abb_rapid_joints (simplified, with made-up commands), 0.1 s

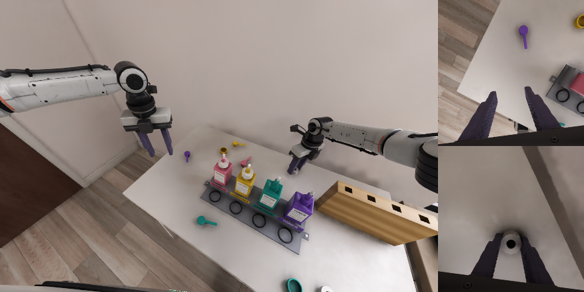R joints 83 27 -117 46 -73 64 -13, 598 -310 15, 0 0 -100, 49 -87 0, 37. L joints 102 47 -103 95 98 -85 -120, 491 251 198, 0 0 -100, 23 -97 0, 54. Torso joints 395. Base. Camera 151 8 587, 71 7 -71, 10 -100 0
T_ROB_R: MoveAbsJ [83.3,27.3,-117.0,46.2,-72.7,64.5,-12.8], v10, fine, tool0;
T_ROB_R: g_MoveTo 37.3;
T_ROB_L: MoveAbsJ [101.9,47.2,-103.3,95.2,97.6,-84.7,-119.9], v10, fine, tool0;
T_ROB_L: g_MoveTo 54.0;
Set_torso [394.9];
Set_base [0.0,0.0,0.0];

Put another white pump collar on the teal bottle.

T_ROB_R: MoveAbsJ [85.1,28.4,-117.1,48.6,-73.0,65.3,-12.1], v100, fine, tool0;
T_ROB_R: g_MoveTo 34.0;
T_ROB_L: MoveAbsJ [102.0,47.2,-103.3,95.3,97.6,-84.7,-119.9], v10, fine, tool0;
Set_base [0.0,-0.1,0.0];
